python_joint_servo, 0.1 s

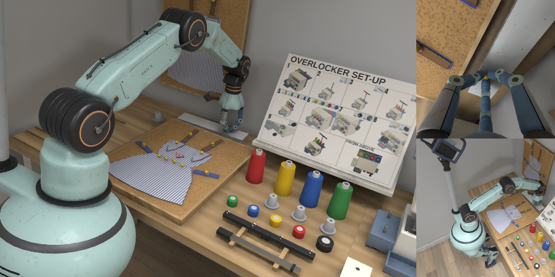R joints 6 53 63 2 57 -5, 620 -65 20, -1 1 -100, 100 -3 -1, 8, tips 0 -11 147, 11 6 147, -11 6 147. Torso joints 262. Base. Camera -525 -574 668, 78 40 -49, 50 -86 9
arm.servo_j([0.103, 0.917, 1.094, 0.027, 0.988, -0.091])
arm.gripper.move(0.008)
arm.move_thumb(0.000, -0.011, 0.147)
arm.move_index(0.011, 0.006, 0.147)
arm.move_middle(-0.011, 0.006, 0.147)
torso.move(0.262)
base.move(0.000, 0.000, 0.000)

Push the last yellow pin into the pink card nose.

arm.gripper.move(0.000)
arm.move_thumb(0.000, -0.007, 0.145)
arm.move_index(0.007, 0.004, 0.145)
arm.move_middle(-0.007, 0.004, 0.145)
